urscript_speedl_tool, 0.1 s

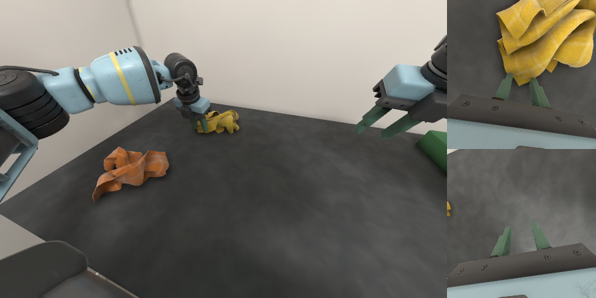R 320 172 268, 4 94 35, 94 8 -32, 40. L -88 297 482, 13 97 21, 87 0 -50, 36. Base. Head 20 40. Camera 323, 0 64 77, 100 0 0

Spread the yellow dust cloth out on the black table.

speedl(in_tool([0.000, 0.000, 0.000, 0.00, 0.00, 0.00]), a=5) # right
rq_move(162) # right
speedl(in_tool([-0.010, 0.000, 0.032, 0.00, 0.00, 0.00]), a=5) # left
rq_move(171) # left
set_base([0.000, 0.000, 0.00])
set_head([0.00, 0.00])
